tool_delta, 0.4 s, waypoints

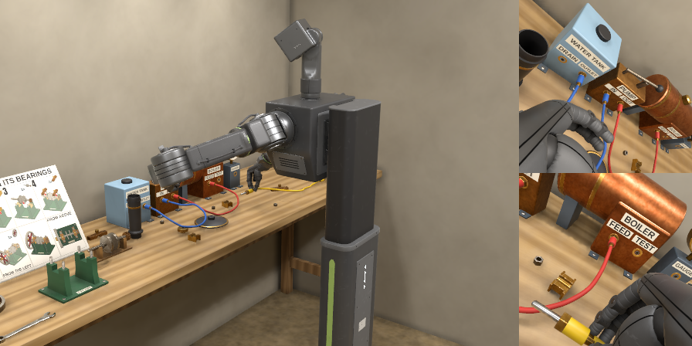R -21 758 2380, -9 99 -13, -69 3 72, 5, tips 12 27 105, 20 44 105, 5 44 106, -8 34 53, -17 33 48. L -263 616 2073, 60 11 79, 67 -61 -42, 47, tips 13 -10 105, 20 -69 106, 6 -69 105, -8 -34 55, -18 -33 50. Base. Camera 838, 0 28 96, 100 -1 0

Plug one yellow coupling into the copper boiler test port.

R535555455518508549495t502518494i499492497m499491495r500500497l500500497 L500499500500500500501t500500500i500500500m499499499r500500499l500500500 B500500500
